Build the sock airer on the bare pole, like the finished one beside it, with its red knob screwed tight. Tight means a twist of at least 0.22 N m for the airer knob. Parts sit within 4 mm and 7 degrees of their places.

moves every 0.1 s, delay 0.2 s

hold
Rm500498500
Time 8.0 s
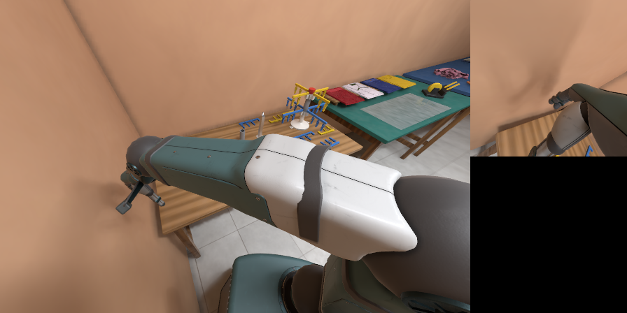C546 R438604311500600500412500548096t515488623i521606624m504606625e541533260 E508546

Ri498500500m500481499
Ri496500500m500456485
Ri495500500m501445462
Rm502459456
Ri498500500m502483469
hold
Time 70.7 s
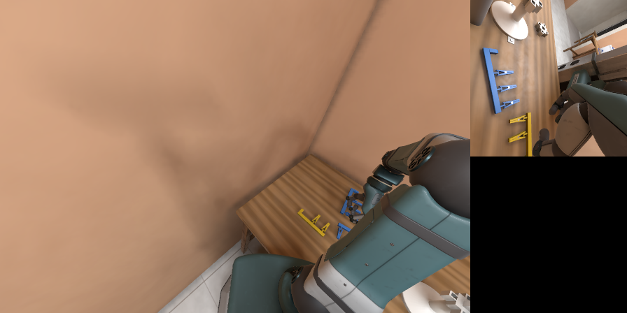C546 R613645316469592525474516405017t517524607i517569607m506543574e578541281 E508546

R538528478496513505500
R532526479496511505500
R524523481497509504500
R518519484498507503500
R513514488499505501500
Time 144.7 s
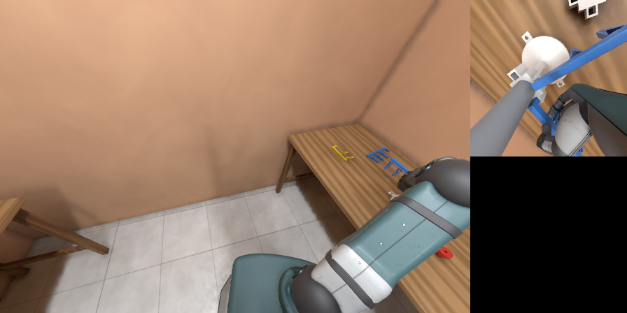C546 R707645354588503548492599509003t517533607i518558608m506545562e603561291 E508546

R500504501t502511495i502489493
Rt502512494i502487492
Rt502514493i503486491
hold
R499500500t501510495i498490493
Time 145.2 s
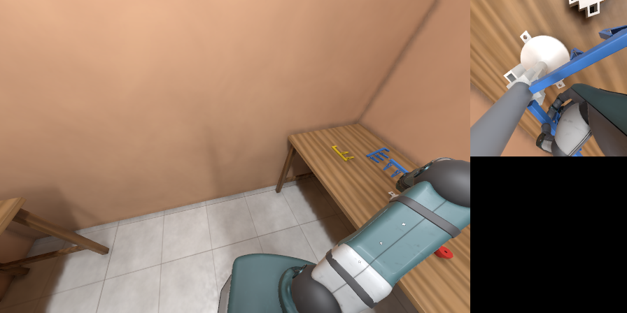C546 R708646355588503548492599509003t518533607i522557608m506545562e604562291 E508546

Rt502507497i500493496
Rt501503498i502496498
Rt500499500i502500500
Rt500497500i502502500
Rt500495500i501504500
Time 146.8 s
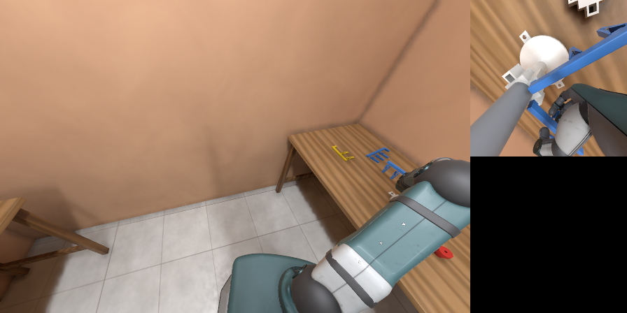C546 R707647355588503548492599509015t517526607i518568608m506544574e604562291 E508546

R475493486504503503500
R478482486510509508500
R483470487517517513500
R485464488520521517500
R485464488521522518500
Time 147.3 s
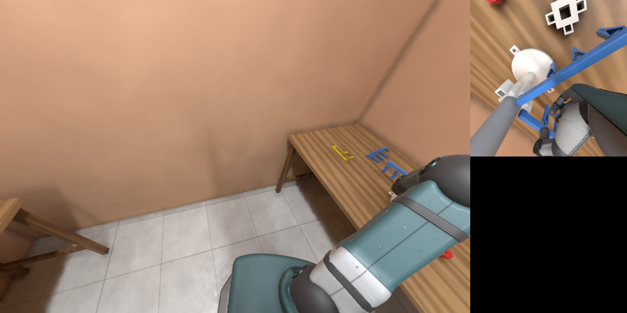C546 R697643349590504543487598517015t517526607i518568608m506544574e597554287 E508546

R483465488521523517500
R481466488521523517500
R478467487521523518500
R477468487521523518500
R477473486520524517500
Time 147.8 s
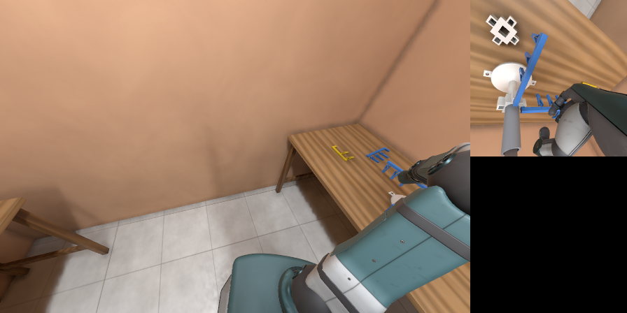C546 R688625341597524509475576560015t517526607i518568608m506544574e583542278 E508546

R478479485520524517500
R481486484520525516500
R485493484519525516500
R488501483519526516500
R492507483519527515500
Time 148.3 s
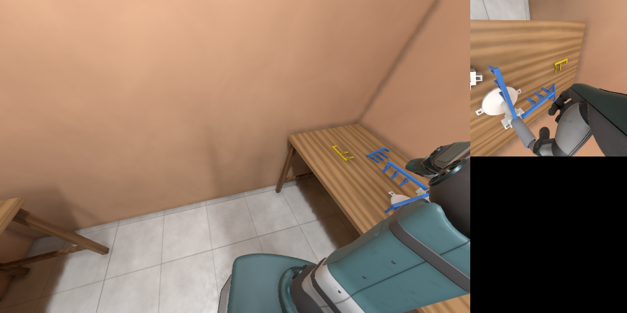C546 R676613332582555484491541591015t517526607i518568608m506544574e571536269 E508546

R496513482518527514500
R500519481518527514500
R503526480518528513500
R506531479518528512500
R507533478517528511500
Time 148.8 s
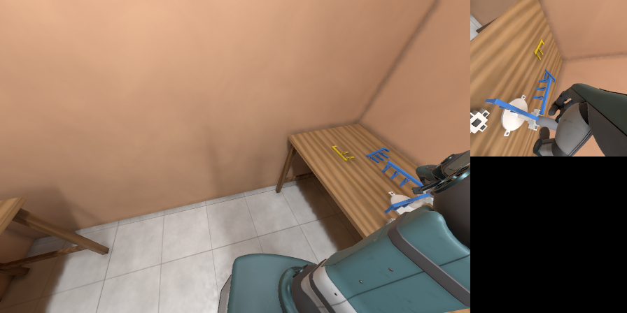C546 R671619322552582474531510594015t517526607i518568608m506544574e569535266 E508546

R508535476517528511500
R507535475518529510500
R506534476518529510500
R505533475518529509500
R505532474518529509500
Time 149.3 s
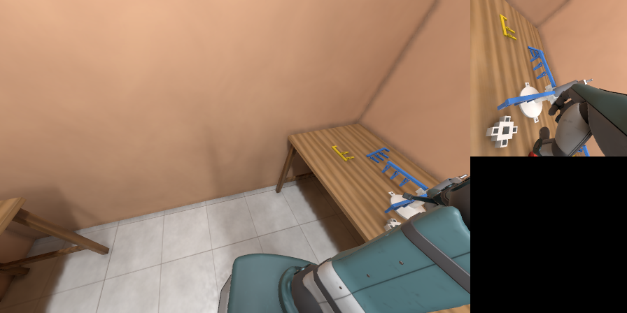C546 R673637311521597485575494566015t517526607i518568608m506544574e577537267 E508546

R503531474518529508500
R502529474518529507500
R501526475516527507500
R501523477514524506500
R501514485509515503500
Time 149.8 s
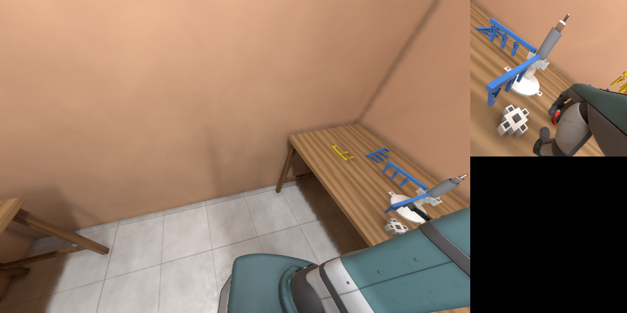C546 R674654299503599513599495515015t517526607i518568608m506544574e586541266 E508546

R500505493503506501500
hold
hold
hold
Rt501499502i499502504
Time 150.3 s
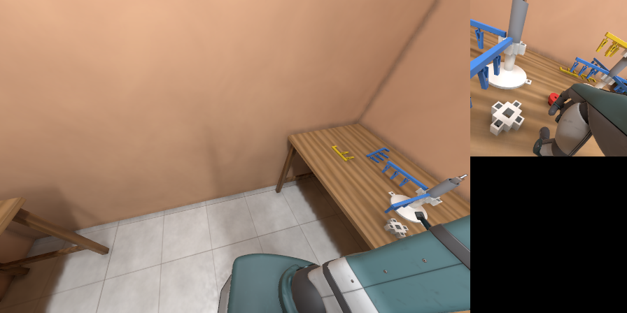C546 R674661293502597526600500491015t517526607i518568608m506544574e590543265 E508546

Rt501491511i498512513
Rt502476517i497526516
R500500500t498468513i499529511
Rt497473505i500523502
Rt498485500
Rt499494499
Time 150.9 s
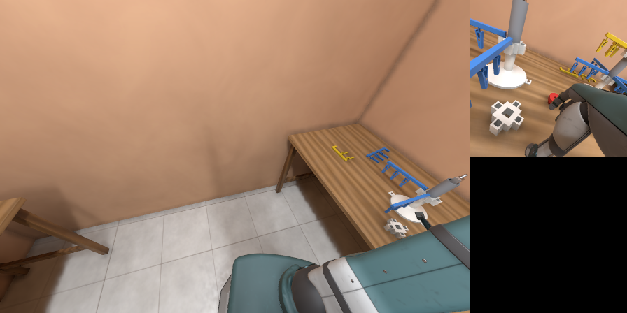C546 R674661293502597526600500492058t517499624i515598625m506544574e590543265 E508546

Rt499497500
Rt499503501i500496502
Rt499505501i500494502
Rt500505501
hold
Rt500501500
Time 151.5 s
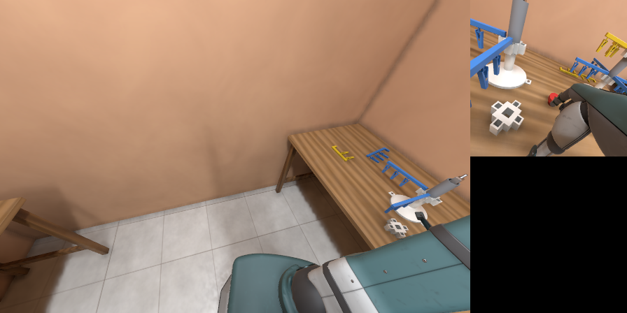C546 R674661293502597526600500492067t515491624i515602625m506544574e590543265 E508546

hold
hold
B502500500
B512500499
B527500499
B540500498
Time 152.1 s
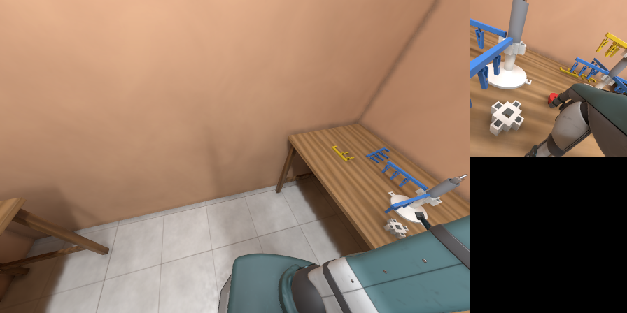C546 R674661293502597526600500492062t515494624i515599626m506544574e590543265 E508546

B542500498
B534500498
B519500498
hold
hold
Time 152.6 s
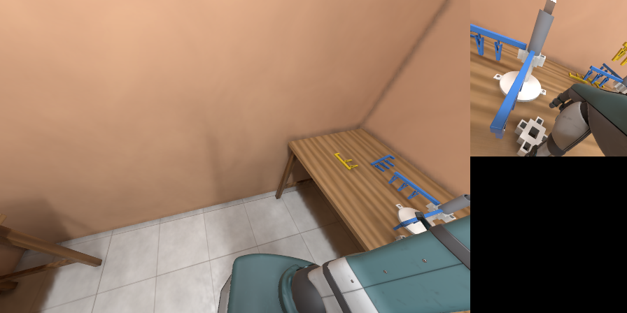C546 R674661293502597525600500492062t515494624i515599626m506544574e590543263 E508546

hold
hold
hold
hold
R500511501
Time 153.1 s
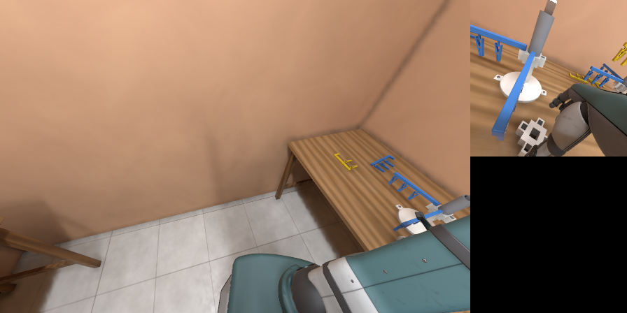C546 R674661293502597526600500492062t515494624i515599626m506544574e590543265 E508546

R500521501
R500525501500500500500
R500523501
R500517500
R500511500
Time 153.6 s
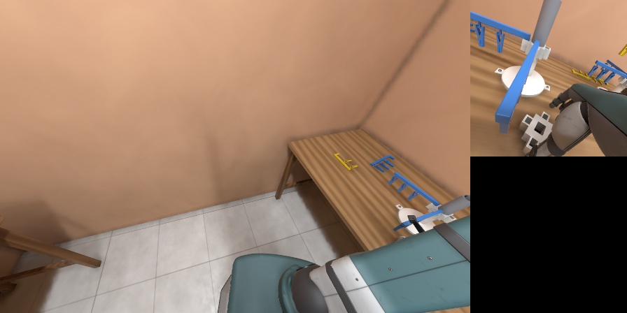C546 R674669293502597526600500492062t515494624i515599626m506544574e595546266 E508546

R500508500
R500506500
R500504500
hold
hold
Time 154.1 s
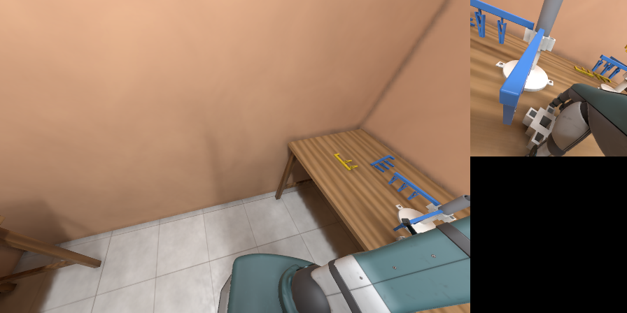C546 R674674293502597526600500492062t515494624i515599626m506544574e600549268 E508546

hold
Rt500505500i500496500
hold
Rt500504500i500496500
Rt500504500i500496500
Rt500504500i500496500
Rt500504500i500496500
Rt500504500i500496500
Rt500504500
Rt500499500i500501500
Rt500505500i500495500
Rt501512500i501488500m500500497
Rt501518500i501483500
Rm500500497
Rt501518499i501482499m500500497
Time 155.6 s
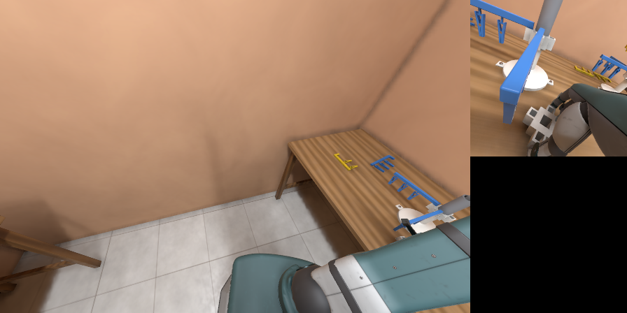C546 R674675293502597526600500492046t515505624i515588626m506544573e600549268 E508546

Rm500500497
Rt500518499m500500497
Rm500500497
R500495500
R500487500m500500497
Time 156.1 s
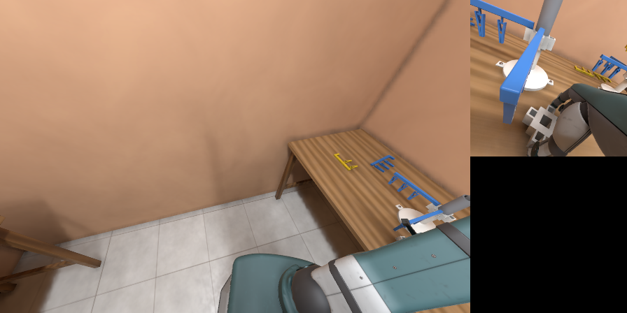C546 R674675293502597526600500492045t515506625i515588626m507544568e600549268 E508546

R500478499
R500471497501502500500t501518499m500500497
R500464490502505499500
R499459480504508498500
R497454471505511497500
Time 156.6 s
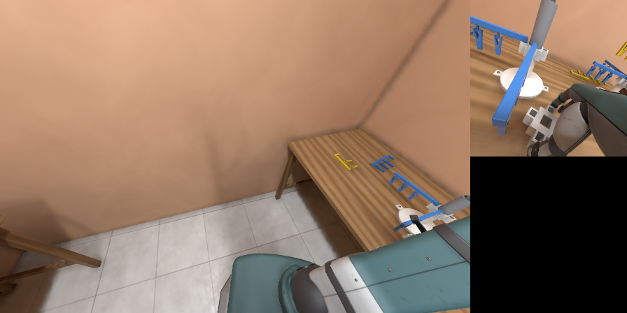C546 R674664292503596527599500490045t515506625i515588626m507544564e594545266 E508546

R494451465506514496500
R491449462507515496500
R486449462507515495500
R481449469507513495500
R475448481506510496500
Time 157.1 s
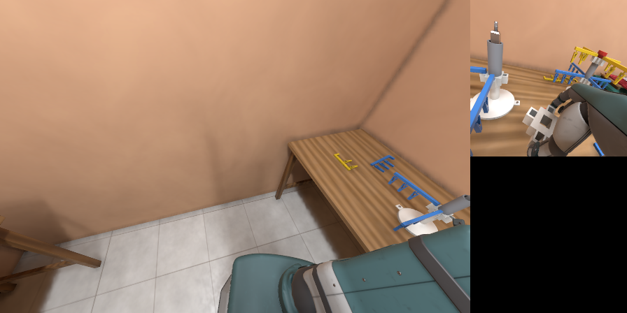C546 R672638276517592535594496467045t515506625i515588626m507544563e572535258 E508546

R473454503504503498500
R475466530501493500500
R479479550498485501500
R482488561496480502500
R481494564495478503500
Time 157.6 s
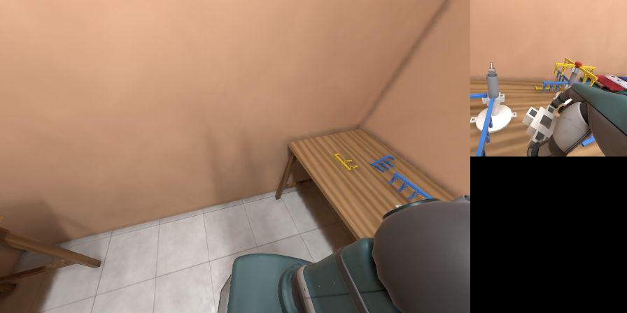C546 R659615278522589541593494463045t515506625i515588626m507544563e543533254 E508546

R478496565494477503500
R474497565494477502500
R470496564495477502500
R466496561495478502500
R463496557495478501500
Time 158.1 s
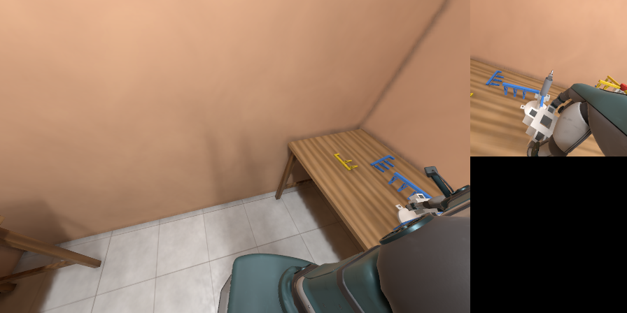C546 R647613309503593536600496502045t515506625i515588626m507544563e542533252 E508546

R462497551495480501500
R464497543496482501500
R469498535497486501500
R475498527498489500500
R483499518498492500500
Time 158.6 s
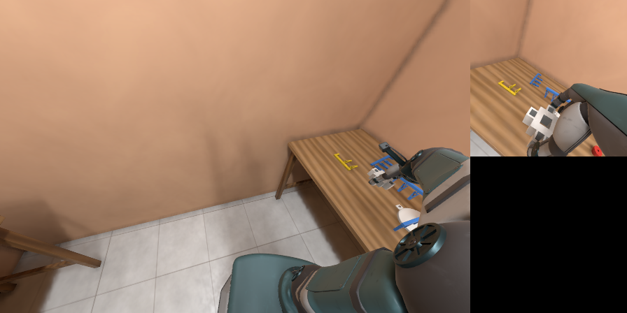C546 R629611333491596526593499536045t515506625i515588626m507544563e545533250 E508546

R491499509
hold
Rt502518499m500501500
hold
hold
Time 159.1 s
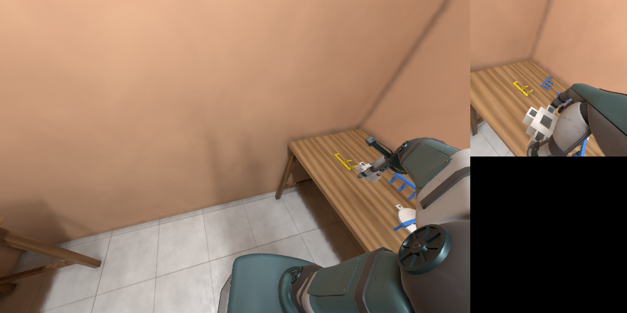C546 R623610338488597523589500545045t515506625i515588626m507544563e546533251 E508546

hold
B494500498
B483500494
B471500490
R499499498501500500500 B461501486
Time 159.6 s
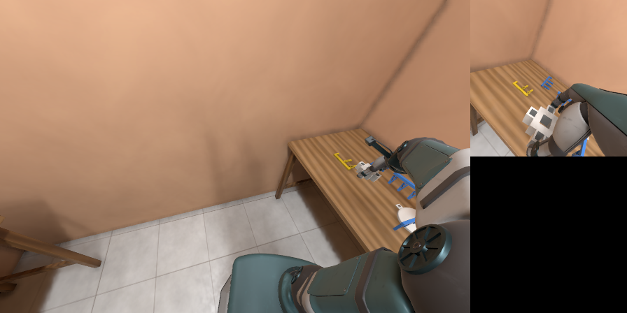C546 R623610338488597523589500545046t516506625i515588626m507545563e546533251 E508546

B452501482
R500500500 B443501481
R500499499 B438501480
R500499499 B435501477
B434501477
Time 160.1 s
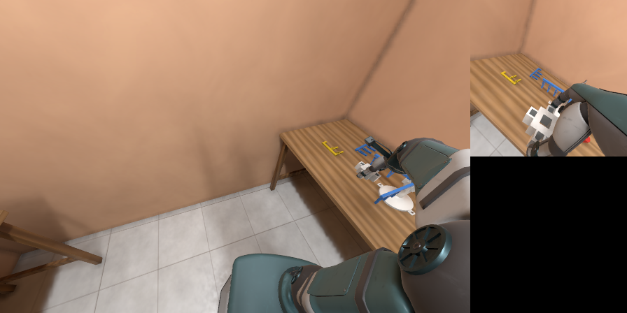C546 R623610339488597523589500545046t516506625i515588626m507545563e546533254 E508546

B434501477
R500500499500500500500 B438501478
B444501480
B451501483
R500500501 B460501486
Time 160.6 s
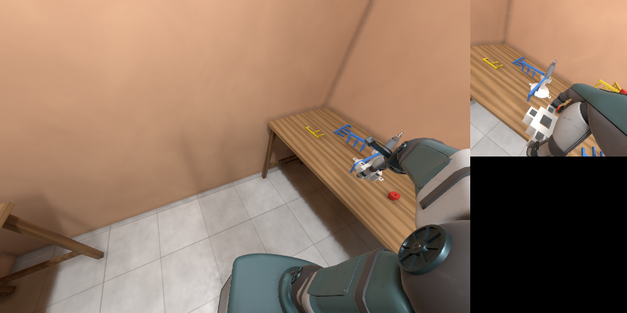C546 R623610339488597523590500545046t516506625i515588626m507545563e546533254 E508546

B471501490
B483500495
B495500497
B507500491
B518500478
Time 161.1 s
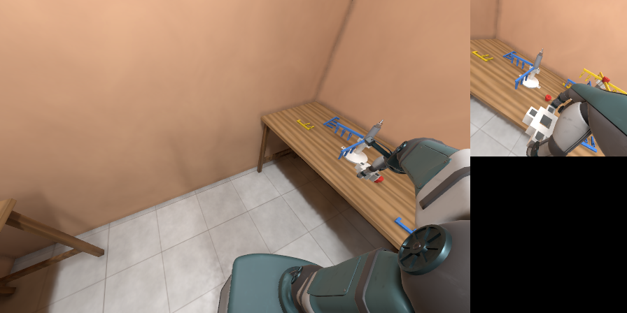C546 R623610339488597523589500545046t516506625i515588626m507545563e546533251 E508546

B528499462
R501500501 B537499449
R501500500 B545498439
B551497432
R501500500 B556496426
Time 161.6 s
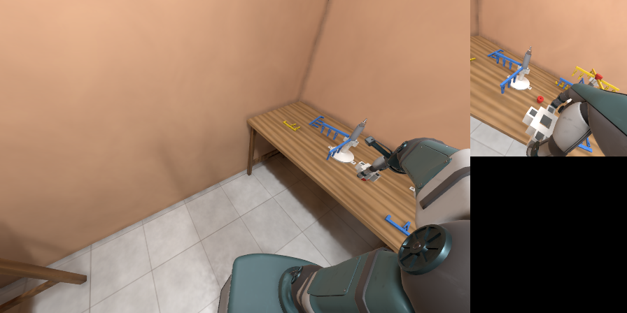C546 R623610339489597523590500545046t516506625i515588626m507545563e546533248 E508546

B557496426
B556496427
R501500499 B554497430
B549497436
B542498444
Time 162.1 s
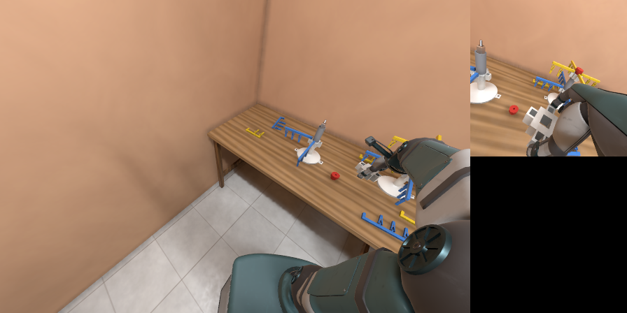C546 R623610339489597523590500545046t516506625i515588626m507545563e546533248 E508546

R500499499 B534498455
B525499468
B514499482
R499499499
hold
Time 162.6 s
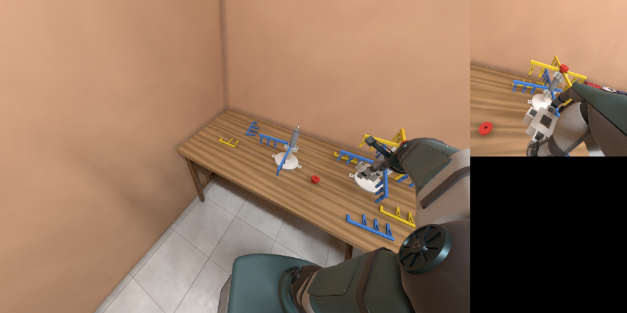C546 R623610339488597523590500545046t516506625i515588626m507545563e546533249 E508546

Rt500518499
hold
hold
R500500500
hold
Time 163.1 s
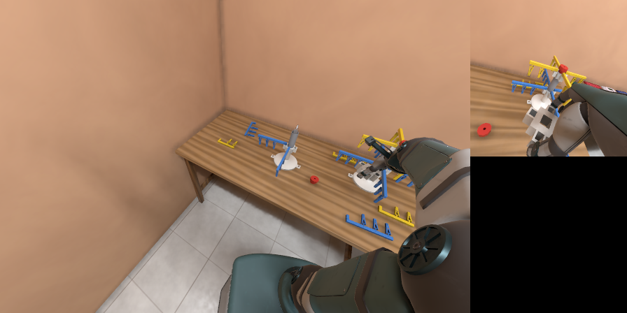C546 R623610339488597523589500545046t515506625i515588626m507545563e546533251 E508546

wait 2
R498496513500497500500
R496492528500494500500
R493491539500492500500
R489489545500491500500
R484488552500490500500
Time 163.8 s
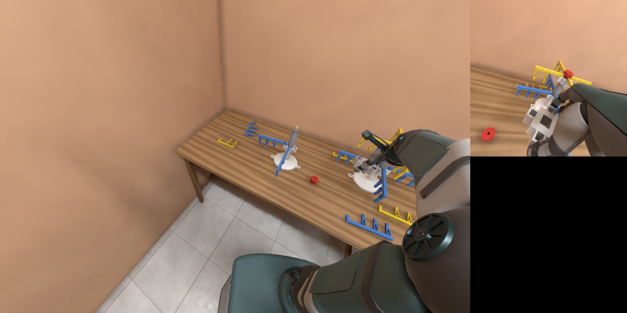C546 R622608346487597522587500550046t515506625i515588626m507545563e549532253 E508546

R479489557500489500500
R474490558500488500500
R470490557501488500500
R466492556501489500500
R463494554501489500500
